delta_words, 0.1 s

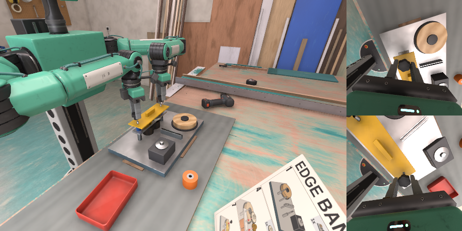R -153 345 595, 0 100 -1, 56 -1 -83, 34. L -61 343 761, 0 100 0, 57 0 -82, 34. Base. Camera 1317, 0 51 86, 100 1 0

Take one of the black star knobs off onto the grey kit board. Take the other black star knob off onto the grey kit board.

R up 7 near 18 cw 11 close 34 L right 27 up 6 away 25 tipaway 0 close 34 B500500500
